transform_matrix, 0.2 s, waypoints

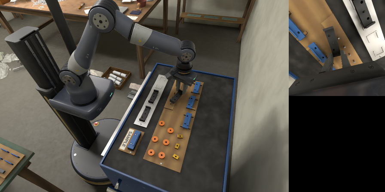R 580 136 46, 0 0 -100, -96 29 0, 25. Base. Camera 679 -470 678, -30 60 -74, 92 38 -7
matrix: -0.294 -0.956 0.002 0.580 -0.956 0.294 -0.001 0.136 0.000 -0.002 -1.000 0.046; gripper: 0.025
base: 0.000 0.000 0.000

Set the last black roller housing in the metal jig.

matrix: -0.615 -0.789 0.000 0.564 -0.789 0.615 -0.002 0.138 0.001 -0.001 -1.000 0.049; gripper: 0.014
